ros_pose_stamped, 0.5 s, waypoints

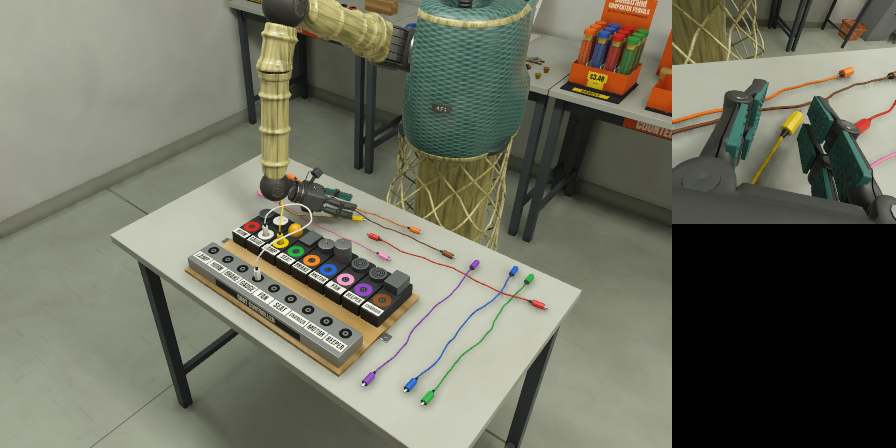R 513 -183 50, -54 71 -44, 79 61 1, 42. Base. Camera 1792 375 1034, -72 -34 -60, -41 91 -1
pose: {position: {x: 0.5129, y: -0.1830, z: 0.0501}, orientation: {x: -0.375, y: -0.762, z: -0.236, w: 0.473}}
gripper: {position: 0.0416}
base: {forward: 0.0000, left: 0.0000, turn_left: 0.000}

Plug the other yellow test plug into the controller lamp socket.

pose: {position: {x: 0.5127, y: -0.1715, z: 0.0493}, orientation: {x: -0.510, y: -0.627, z: -0.371, w: 0.458}}
base: {forward: 0.0001, left: 0.0000, turn_left: 0.000}
